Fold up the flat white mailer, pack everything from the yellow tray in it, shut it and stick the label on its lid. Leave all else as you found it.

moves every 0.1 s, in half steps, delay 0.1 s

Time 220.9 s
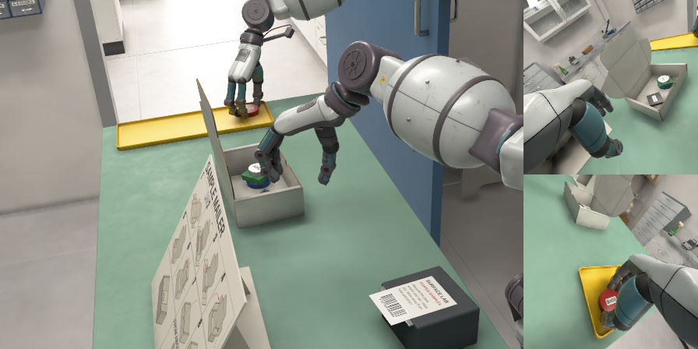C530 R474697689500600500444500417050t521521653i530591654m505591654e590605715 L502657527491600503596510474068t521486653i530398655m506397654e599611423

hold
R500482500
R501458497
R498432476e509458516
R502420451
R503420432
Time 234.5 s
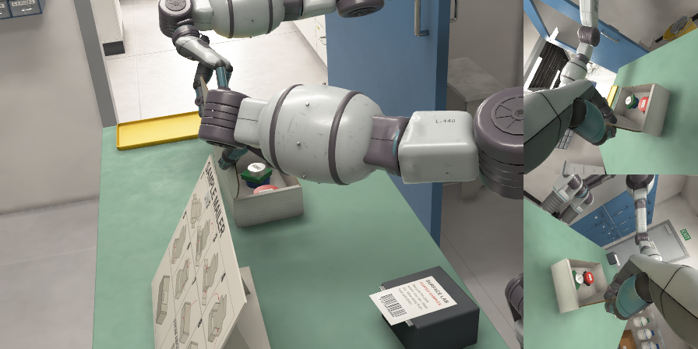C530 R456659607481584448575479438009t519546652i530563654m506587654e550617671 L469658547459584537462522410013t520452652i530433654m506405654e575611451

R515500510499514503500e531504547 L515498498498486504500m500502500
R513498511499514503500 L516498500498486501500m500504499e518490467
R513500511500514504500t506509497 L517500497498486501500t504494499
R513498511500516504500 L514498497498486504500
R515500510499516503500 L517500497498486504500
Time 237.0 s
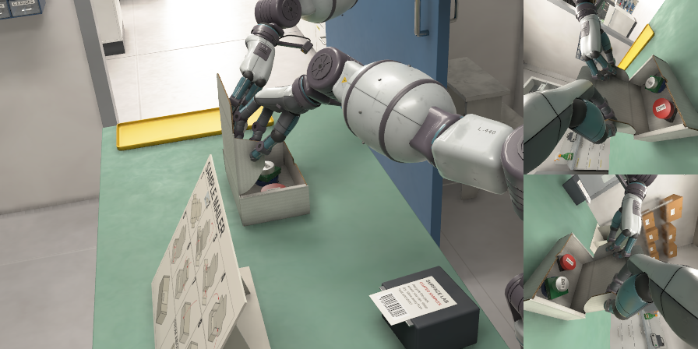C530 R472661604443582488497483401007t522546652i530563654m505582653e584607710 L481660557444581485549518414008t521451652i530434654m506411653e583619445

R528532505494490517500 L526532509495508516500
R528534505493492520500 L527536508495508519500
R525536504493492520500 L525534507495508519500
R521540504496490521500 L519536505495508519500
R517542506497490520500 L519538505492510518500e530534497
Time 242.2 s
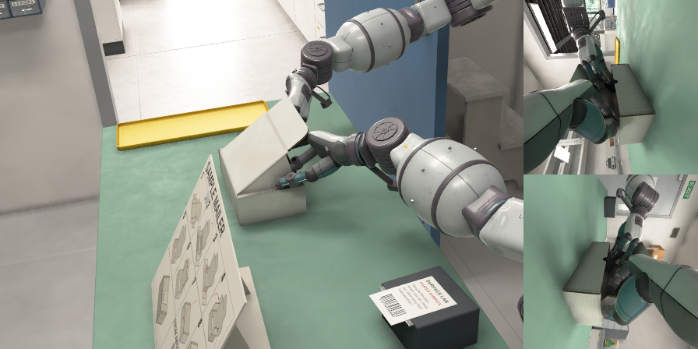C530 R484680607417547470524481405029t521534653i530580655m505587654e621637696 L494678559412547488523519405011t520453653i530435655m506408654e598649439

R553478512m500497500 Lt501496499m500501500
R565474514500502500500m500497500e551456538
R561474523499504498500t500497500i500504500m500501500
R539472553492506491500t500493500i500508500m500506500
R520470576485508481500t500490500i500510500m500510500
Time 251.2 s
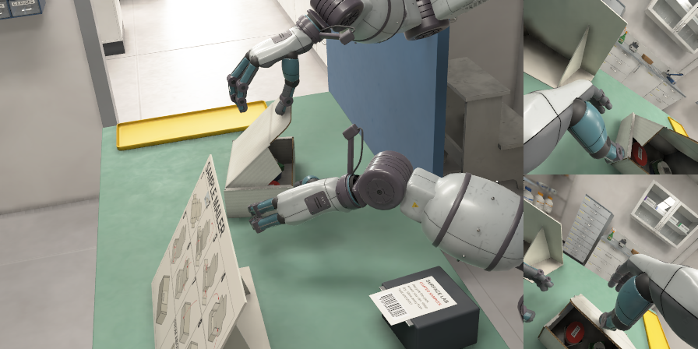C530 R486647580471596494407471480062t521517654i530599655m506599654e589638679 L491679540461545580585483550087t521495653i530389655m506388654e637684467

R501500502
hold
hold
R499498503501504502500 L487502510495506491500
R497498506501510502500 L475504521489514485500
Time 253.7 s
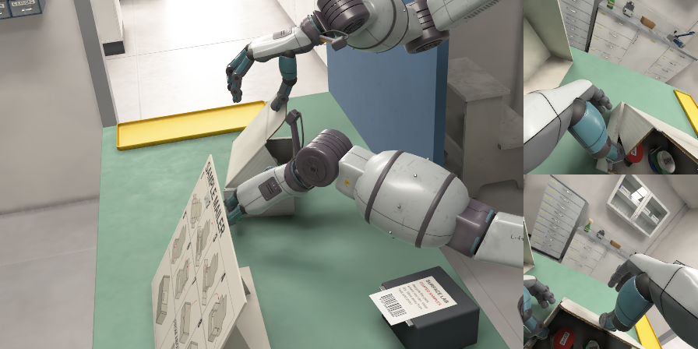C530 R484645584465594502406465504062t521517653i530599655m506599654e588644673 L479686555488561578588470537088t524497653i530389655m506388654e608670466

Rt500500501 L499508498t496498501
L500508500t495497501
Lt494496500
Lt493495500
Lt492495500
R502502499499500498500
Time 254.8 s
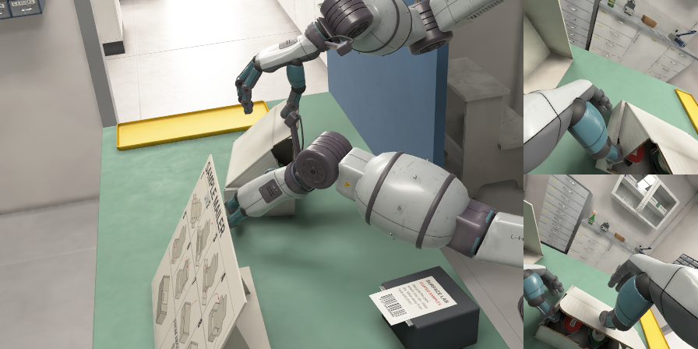C530 R491654585476597501403476505058t523521652i530599655m506599654e590646673 L479687556488561578588469537090t523499653i530389655m506388654e608670466

R511546499499500487500t498493501e505504502 L496510493t490491500
R503538498500500488500t498493501 L496508493
R497530499500500488500t498495500 L497510495
R493528499500500488500t498496500 Lt492491500
R491526500500500491500 L497512495
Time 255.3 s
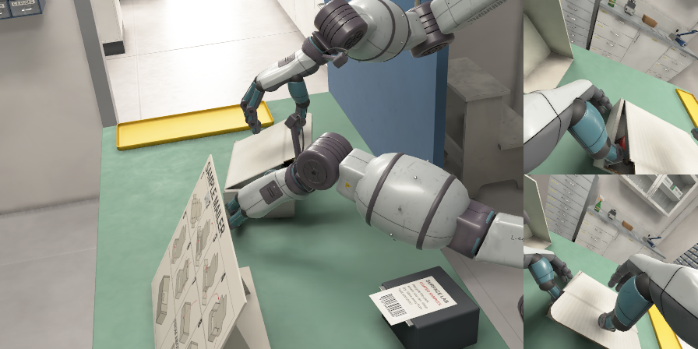C530 R493663584488599501401488505065t522514653i530599655m506599654e590647672 L479688556488561578587469537088t521497653i530389655m506388654e608671466

R490522499501500502500t498499500 Lt492491500
R490516499501500513500t498501500 L497512495t492490500
R490514499502498520500t499502500 L497512495
R488512500501498518500t500503500 L497512495
R481516499499500507500t500503500
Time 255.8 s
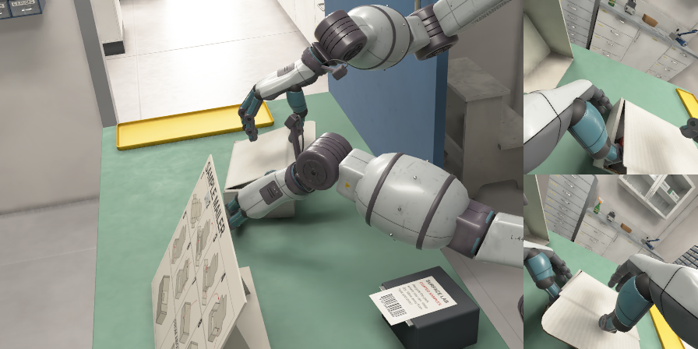C530 R490667585480598501402480504065t520514653i530599655m506599654e594649673 L480688556489561578587469537088t522497653i530389655m506388654e608671467

R472518500499500494500 Lt491490500
R468518500499500487500t500502500 L494514494
R468516500500500484500t501501500
R473508501500500479500t501504500 L497514495
R476500502499500478500 Lt491491500
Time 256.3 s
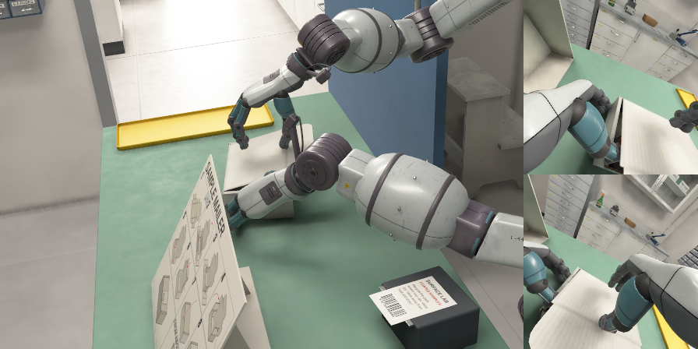C530 R484671585493600501400493505066t521513653i530599655m506599654e587648668 L479688555489561578587469537086t522495653i530389655m506388654e608671467

R475494500498500476500t501506500
R479494500500500475500t501504500
R487494498500500484500
hold
Rt501500500
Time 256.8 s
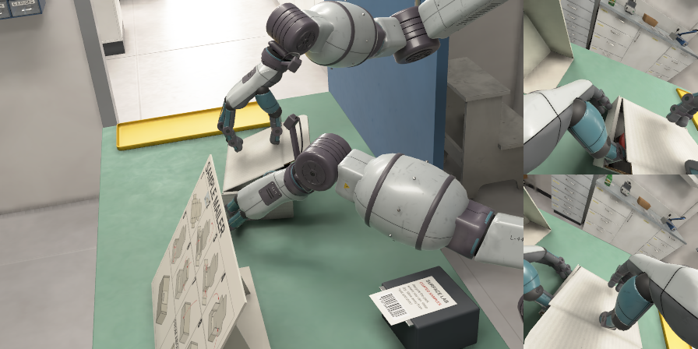C530 R481669585510600500401510505059t522519653i530599655m506599654e579646663 L479688555489561578587468537086t522495653i530389655m506388654e608670466

R498500501t500499500
Rt500498500 Lt490492500
hold
Rt499497500 Lt490493500
R496504500
Rt499497500 Lt497495500i500501500m500501500
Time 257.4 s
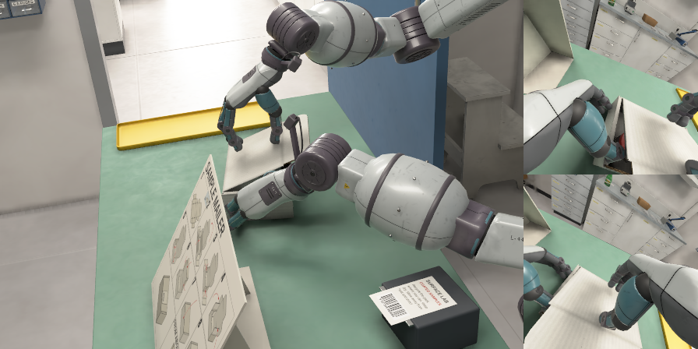C530 R481669585509600500401509505060t522519653i530599655m506599654e579646663 L479688555489561578587469537087t521495654i530389655m506388654e608670466

R497504499t499497500 Lt500492500i500504500m500503500
Lt500488500i500507500m500504500
Lt498500500i500498500m500499500
L498512501t496501500
Rt500497500 L497506499t494501500
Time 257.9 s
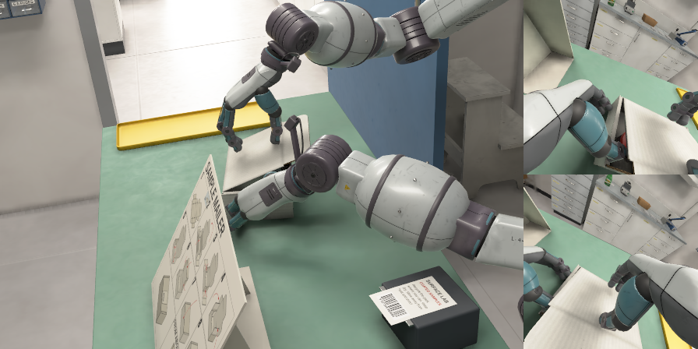C530 R481669585509600500401509505062t521517653i530599655m506599654e579646663 L479689555489561578588469537085t525496653i530391655m506390654e608671466

L498494497
L497484495498498501500t493498500
Rt499498500 L496476493
R503490498499500507500e503492510 L498474488t497498500
R506468494501498518500 L501482477
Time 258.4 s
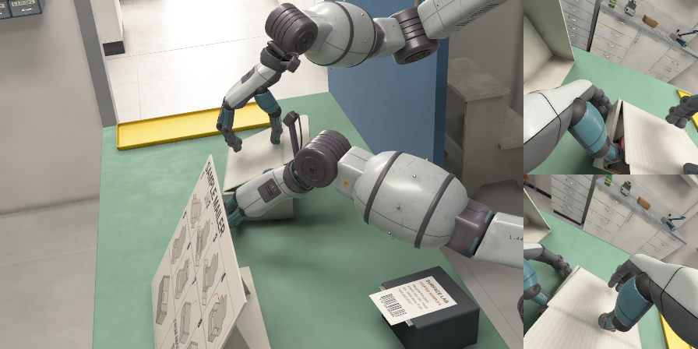C530 R481669585509600499401509505063t521516653i530599655m506599654e579646664 L478685554488562578587470538087t517496653i530388655m506388654e607670465

R509452492502498524500t500499500 L507484455502500499500t501499500
R511450491500498525500 L512486424t502499500e520492443
R508450491500498525500 L513490426t502500500e520490443
R508450491500500525500t500501500 L507496459t503501500
R508450491500498525500
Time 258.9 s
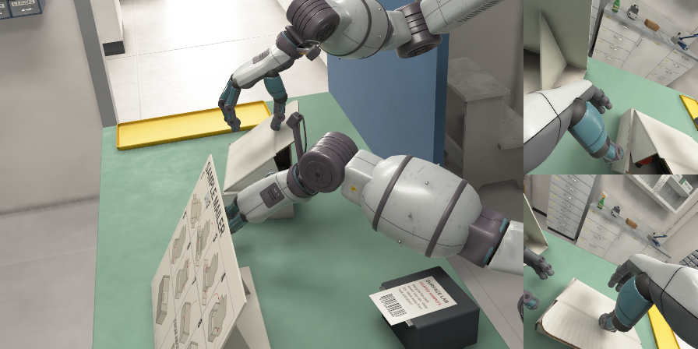C530 R482655582486599500401486503064t521515653i530599655m506599654e583644668 L481680539488561578587469538086t519495653i530388655m506388654e611668454

R509452495500498525500
R505462497502500520500
R502484496500500509500
R501500497
hold
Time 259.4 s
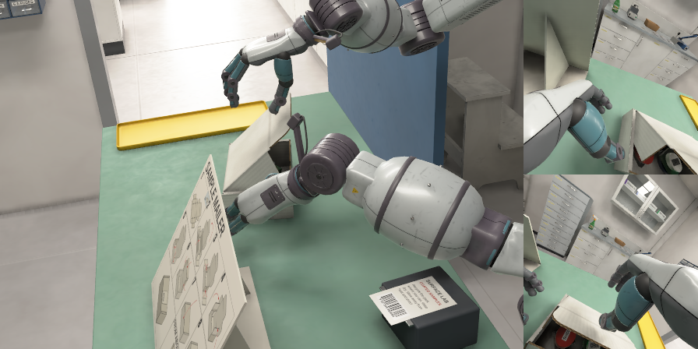C530 R483646581470596501405470502063t521516653i530599655m506599654e584644670 L480681539488562578587469538087t521496653i530388655m506388654e611668454

hold
hold
L501502502
R503502501
L500504500
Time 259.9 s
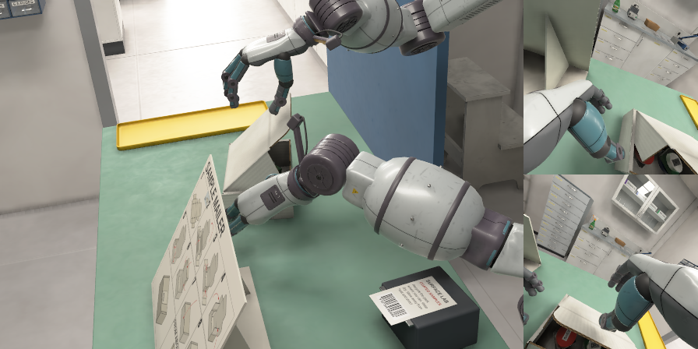C530 R483646581471596500404471502063t521516653i530599655m506599654e584644670 L480681539488562578587469538087t521496653i530388655m506388654e611668454

hold
hold
hold
Le497492486
Le486472460
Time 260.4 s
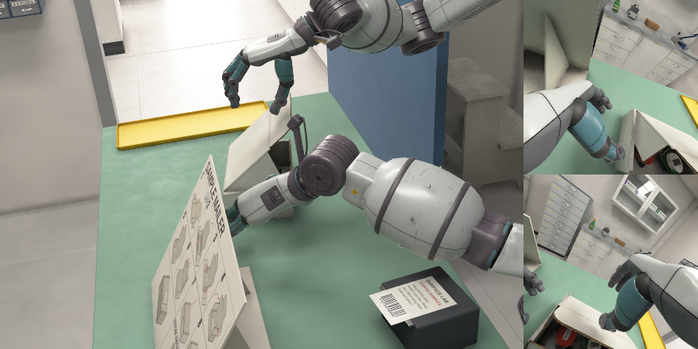C530 R483646581471596501404471502063t521516653i530599655m506599654e585644670 L480681539488562578587469538087t521496653i530388655m506388654e610667453

L500500500e476456442
Le474450441
Le475448443
Le472444447
Le472442451
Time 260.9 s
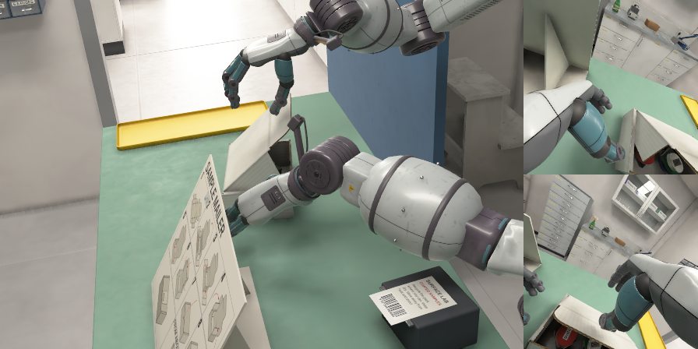C530 R483646581471596501404471502063t521516653i530599655m506599654e584644670 L480681539488562578587469538087t521496653i530388655m506388654e603654439

Le473442456
L501500497e473440460
Le473440465
Le480458477
hold
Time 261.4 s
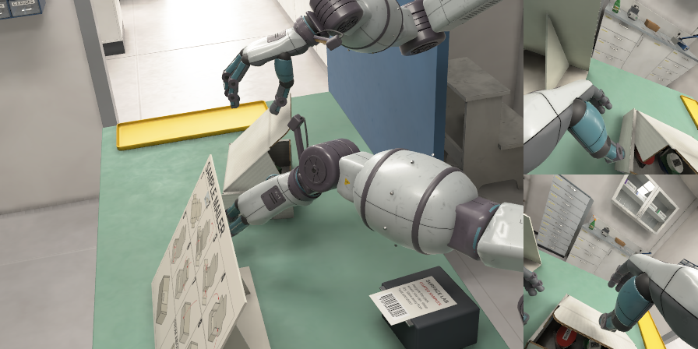C530 R483646581471596501404471502063t521516653i530599655m506599654e585644670 L480681539488561578587469538087t521496653i530388655m506388654e597640429

hold
hold
hold
L502502508507502508500
R503502501 L503504517513504515500
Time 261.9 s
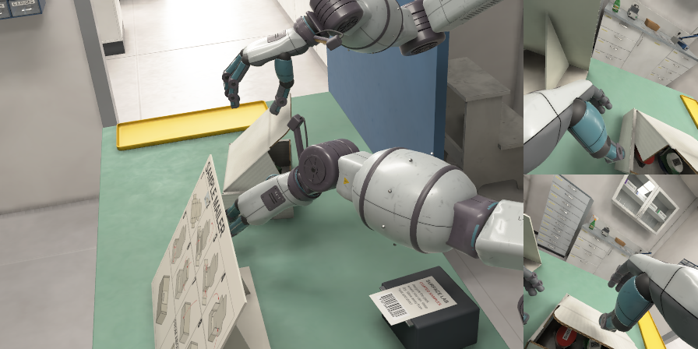C530 R483646581471596500404471502063t521516653i530599655m506599654e585644670 L480681540487560579588470536087t521496653i530388655m506388654e597641429

L504506519518504520500
R503502501501498502500 L504502519518504520500
R503502501 L505504520518504520500
R503504501 L503504521517502518500
R503502501 L500506525511500512500e513526518
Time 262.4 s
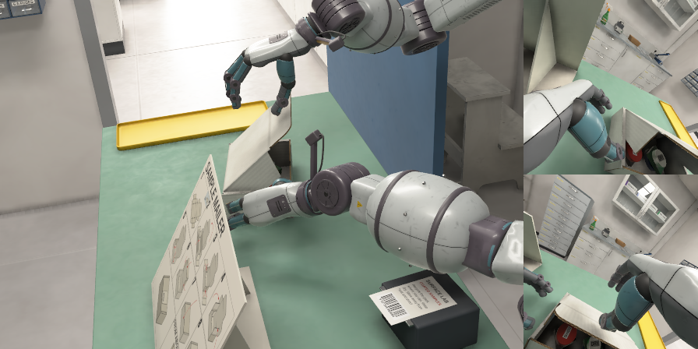C530 R484647582470595501405470501063t521516653i530599655m506599654e586644671 L481681546482544588594481529087t521496653i530388655m506388654e604650432

R503502501 L498508529e499516523
R503502501499500503500 L497510531e494514526
L498512529e496516525
R503504501 L495510519e495512519
L493508508500500500500e495506512
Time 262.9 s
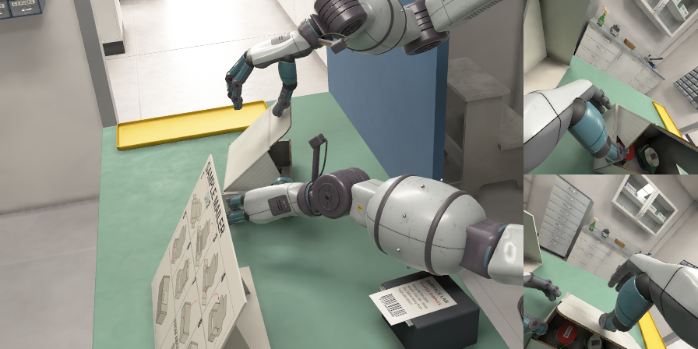C530 R485647582469595500405469501063t521516653i530599655m506599654e587645672 L480683553481542589594482529087t523496653i530388655m506388654e603653437

L494506501e498502505
R500500500 Lt498499500
hold
Lt497498500
Lt497497500
hold
Lt496497500
R499498498
Lt496497500
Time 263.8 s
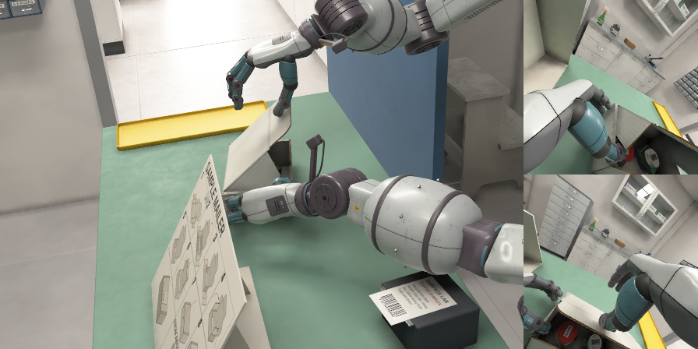C530 R485648582469595500405469501063t521516653i530599655m506599654e587645672 L480684553481542589594482529088t523497653i530388655m506388654e603653438

Lt496496500
hold
Lt496496500
L499504498
L499508498t495496500
L499512498
L499512498
L499512498
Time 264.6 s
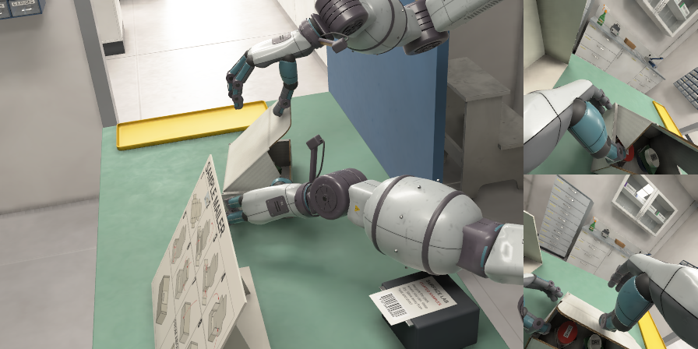C530 R485647582469595500405469501063t521516653i530599655m506599654e587644672 L480684553481542589594482529088t524497653i530388655m506388654e603653438

L499512498t493495500
Lt492495500
Lt490495499
hold
Lt489494499
Lt488494500
R506510499501500497500 L499510498
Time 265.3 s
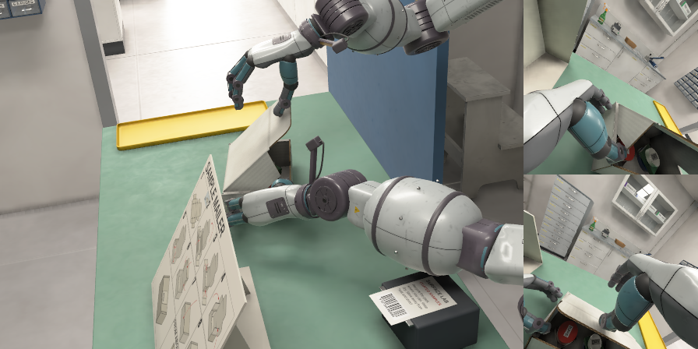C530 R485647582469595500405469501063t521516653i530599655m506599654e587645672 L480685553481542589594481529087t525496653i530388655m506388654e603653438

R521528500499502494500 L499512498t487494500
R527542499500504491500 L499514498t487494499
R522544499501502490500e511506503 Lt486494499
R515546498500502488500
R512552500499500487500t500495501 Lt486494499
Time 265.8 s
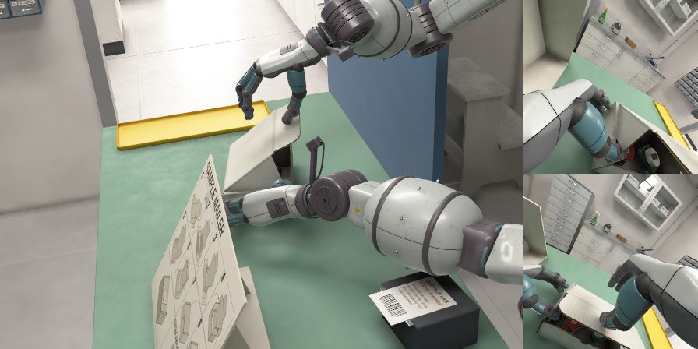C530 R491655581475597501403475503058t522521653i530599655m506599654e590646672 L480685553481542589594481529087t523496653i530388655m506388654e603653438

R509552500499500487500t500493501 L496514498
R502542499500500488500t500491501 L496514498
R495528498501500490500t500493501 Lt486493499
R493514499
Rt500498500
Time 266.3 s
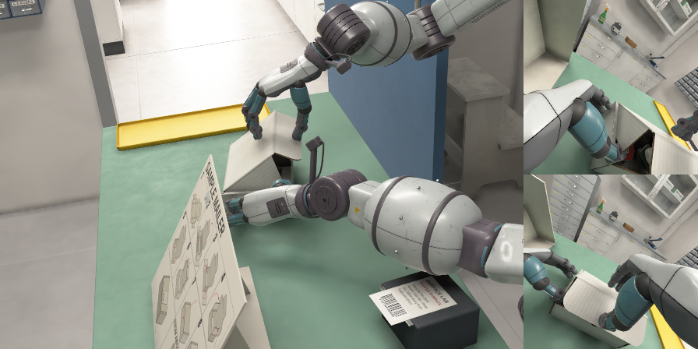C530 R493664581486599501401486503065t521514654i530599655m506599654e590648671 L480685553481542589594480529088t523496653i530388655m506388654e602653439

Lt485492499
Rt500500499
R493510499499500498500t500501500
R487522498500500491500
R486524499500500496500t500502500
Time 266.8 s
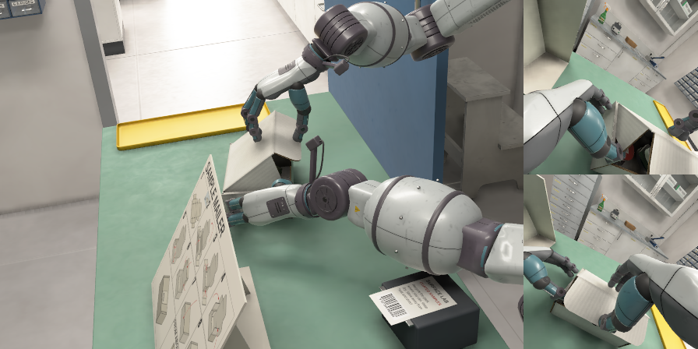C530 R493666581489599500401489503065t521514653i530599655m506599654e589648670 L480685553481542589594480529087t522496653i530388655m506388654e602653439

R487516501500500512500 Lt485492498
R489512501501500522500t501503500 L498514497
R489508501500500525500
R484510500500500516500t501503500
R472514500500500500500t501503500e491496496
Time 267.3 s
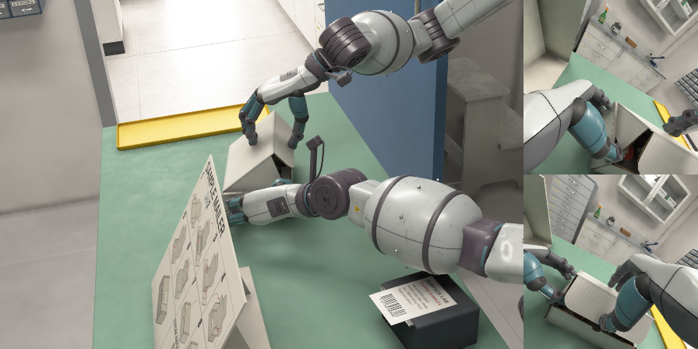C530 R490668581476597501403476503064t521515653i530599655m506599654e594651671 L480685554481542589594480529086t522495653i530388655m506388654e602653439

R465516499499500487500t501504500
R463516500499500482500 Lt485494499
R467512503500500479500t501504500 Li500501500
R471502502501500477500t501505500 Lt485494499
R475496500500500475500 Lt485495499
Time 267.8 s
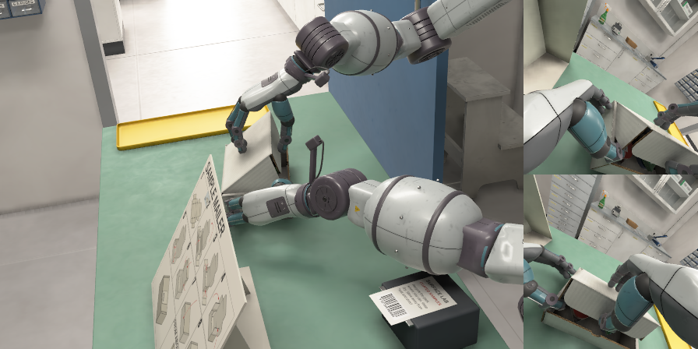C530 R483671582493600500400493503064t522515653i530599655m506599654e585648666 L480685553481542589594480529086t521494653i530387655m506388654e603653439

R475494500500500475500t500506500
R479496500500500479500
R488498500 Lt485495498i500502500
Rt500507500
hold
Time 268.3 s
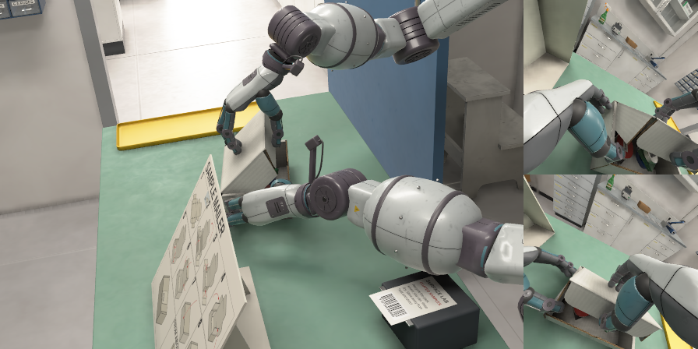C530 R481669582507600500400507503064t522515653i530599655m506600654e578646662 L480685553481542589594480529086t521495653i530388655m506388654e603653439

Rt500507500 Lt485495498
L501506497495502503500i501502500
L500490496491502500500t485496498
Rm501499500 L500480488487506501500i501502500
L501480477484512500500t489499499
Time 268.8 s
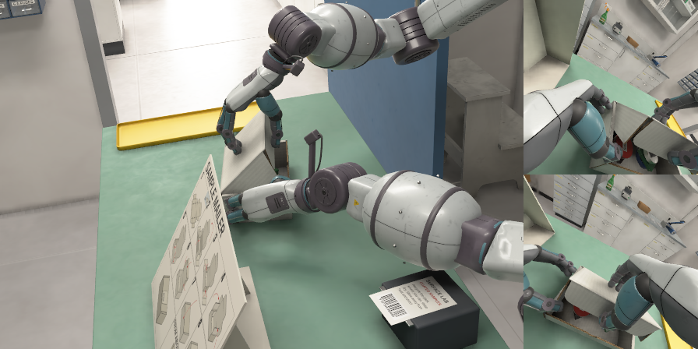C530 R481669581507600500400507503062t523517654i530599655m506600654e578646662 L480682553482547587593481530083t514492652i530389654m506388654e601651437

Rm500498500 L499480457482516496500
Rt498505499 L498478435478516494500t494500499i500499500e468406435
L497472426476516495500t496500499i499499500e471400436
L496466431474518494500t509503501
R499506503499500498500 L496472452479514496500t513503502
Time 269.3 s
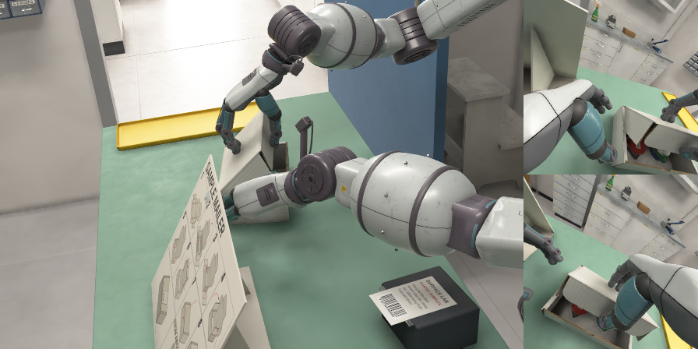C530 R481669581507600500400507503062t522518653i530599655m506600655e578646662 L480676537495563577596482521084t510493652i530389655m506388654e594629423

R499506503t498504500 L498486476489508497500t511503501
Rm500497500 Lt506501500
hold
Rt498504499 Lt501500500
hold
Rm500497500
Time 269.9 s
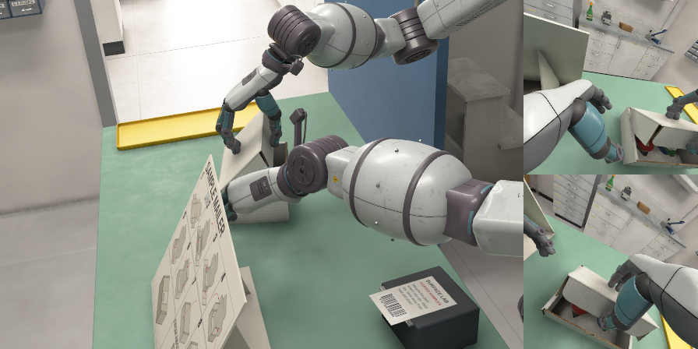C530 R481669581507600500400507503062t521517653i530599655m506600654e578646662 L480674534498567574596482519086t521496653i530389655m506388654e592625421

L498504501
Rt499504500
hold
hold
R504512502500500509500
R508518502500500521500
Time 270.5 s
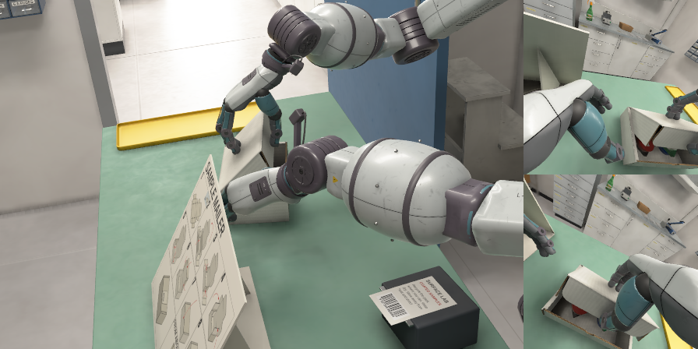C530 R481670582504600500400504503063t521517653i530599655m506599655e580646663 L479674534498567574596482519086t521496653i530389655m506388654e592625421

R513520502500500525500t500504500m500497500
R512518500501500527500
R511518499501500527500
R511520499500500525500
R513520499500500516500
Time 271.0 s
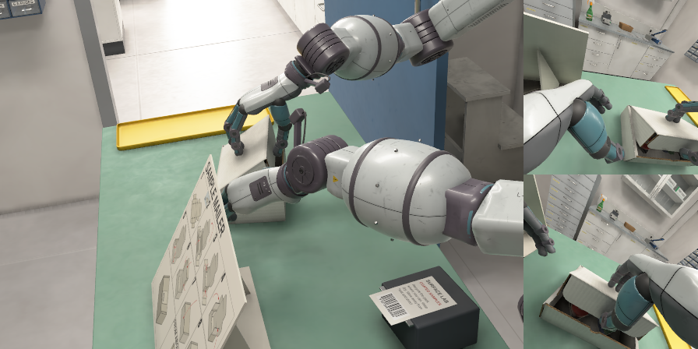C530 R483674582480598501402480503061t521517653i530599655m506598655e591651668 L480674534498567574596482519086t521495653i530389655m506388654e592625421

R513518499500500509500m500498499
R509520500499500503500t501503500e511502507
R504520500500500496500
R509516500498500485500
R516512500498500476500 L497500499
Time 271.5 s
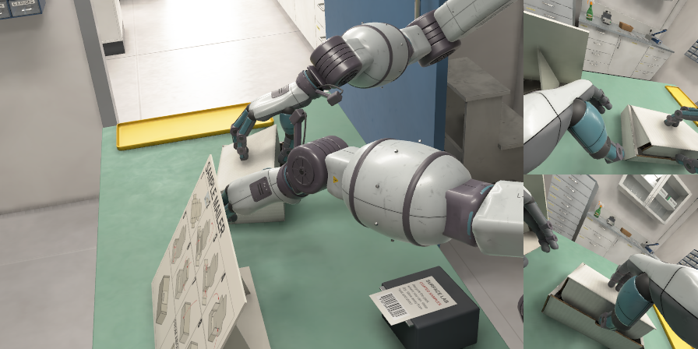C530 R486677581480598501402480503063t521517653i530600655m506601654e593652670 L480674534498567574596482519086t521495653i530389655m506388654e592625421

R513510499499500470500
R508510498498500469500m500494500
R503512498498500469500
R500514500499500473500t500501500
Rt500498500
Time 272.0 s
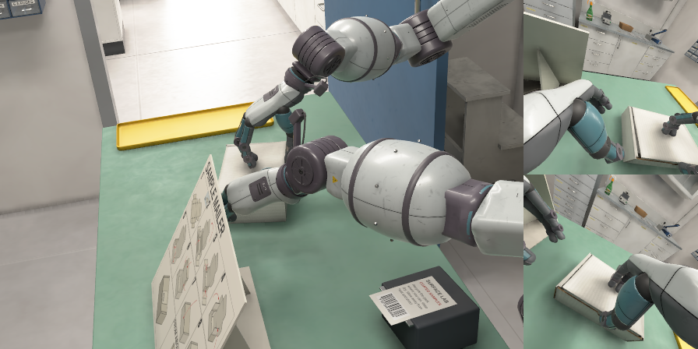C530 R489680581505600500400505503058t522520653i530601655m506596654e587650666 L479674534498567574596482519086t521495653i530389655m506388654e592625421

Rt500497500m500502500
Ri500498500m500503500
Rm500503500
hold
Ri500497499m500501500
R500498500 L502500499t500497500i500502500m500502500
